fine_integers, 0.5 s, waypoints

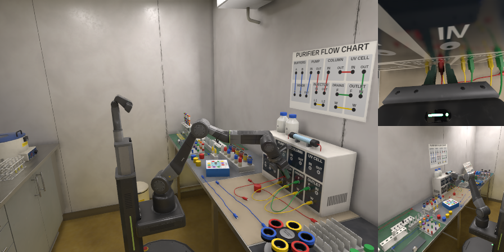R 688 -355 117, 52 -2 -85, -3 -100 0, 23. Base. Camera -114 -1289 683, 27 94 -23, 96 -28 -4
68777,-35489,11718,30157,-436,8455,2269,0,0,0

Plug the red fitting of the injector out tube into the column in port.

68742,-35488,11725,30146,-327,8360,2769,-11,-1,-2
